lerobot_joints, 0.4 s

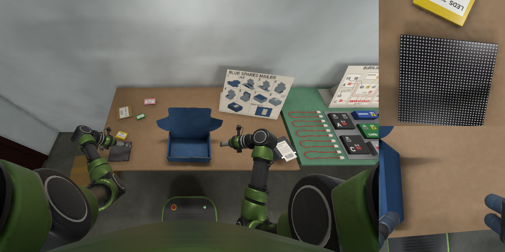R joints 16 -14 120 43 -100 78, 422 -231 997, 29 -1 -96, 0 -100 1, 92, tips 0 -55 145, 12 54 147, -12 54 147. L joints 40 13 72 35 -105 53, 460 452 877, 11 1 -99, 4 -100 -1, 126, tips 0 86 139, 12 -85 140, -12 -85 140. Torso joints 781. Base. Head 0 60. Camera 99 1 1770, 50 0 -87, 0 -100 0
{"right_j1.pos": 16.0, "right_j2.pos": -13.8, "right_j3.pos": 120.4, "right_j4.pos": 43.0, "right_j5.pos": -99.8, "right_j6.pos": 78.2, "right_grip.pos": 73, "right_thumb_x.pos": 0.0, "right_thumb_y.pos": -55.2, "right_thumb_z.pos": 145.3, "right_index_x.pos": 11.5, "right_index_y.pos": 53.6, "right_index_z.pos": 146.6, "right_middle_x.pos": -11.5, "right_middle_y.pos": 53.8, "right_middle_z.pos": 146.8, "left_j1.pos": 40.4, "left_j2.pos": 13.4, "left_j3.pos": 71.6, "left_j4.pos": 35.0, "left_j5.pos": -104.9, "left_j6.pos": 52.8, "left_grip.pos": 100, "left_thumb_x.pos": 0.0, "left_thumb_y.pos": 85.7, "left_thumb_z.pos": 138.9, "left_index_x.pos": 11.5, "left_index_y.pos": -85.0, "left_index_z.pos": 139.9, "left_middle_x.pos": -11.5, "left_middle_y.pos": -84.7, "left_middle_z.pos": 140.1, "t1.pos": 781.4, "forward.pos": 0.0, "left.pos": 0.0, "turn_left.pos": 0.0, "pan.pos": -0.1, "tilt.pos": 60.1}

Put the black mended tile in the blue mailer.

{"right_j1.pos": 16.0, "right_j2.pos": -13.9, "right_j3.pos": 120.5, "right_j4.pos": 43.0, "right_j5.pos": -99.8, "right_j6.pos": 78.2, "right_grip.pos": 73, "right_thumb_x.pos": 0.0, "right_thumb_y.pos": -55.5, "right_thumb_z.pos": 145.3, "right_index_x.pos": 11.5, "right_index_y.pos": 53.9, "right_index_z.pos": 146.5, "right_middle_x.pos": -11.5, "right_middle_y.pos": 53.8, "right_middle_z.pos": 146.7, "left_j1.pos": 39.7, "left_j2.pos": 16.6, "left_j3.pos": 60.2, "left_j4.pos": 32.2, "left_j5.pos": -100.1, "left_j6.pos": 50.9, "left_grip.pos": 100, "left_thumb_x.pos": 0.0, "left_thumb_y.pos": 85.7, "left_thumb_z.pos": 139.3, "left_index_x.pos": 11.5, "left_index_y.pos": -84.6, "left_index_z.pos": 140.0, "left_middle_x.pos": -11.5, "left_middle_y.pos": -84.8, "left_middle_z.pos": 140.0, "t1.pos": 781.4, "forward.pos": 0.1, "left.pos": 0.0, "turn_left.pos": 0.0, "pan.pos": -0.1, "tilt.pos": 60.1}
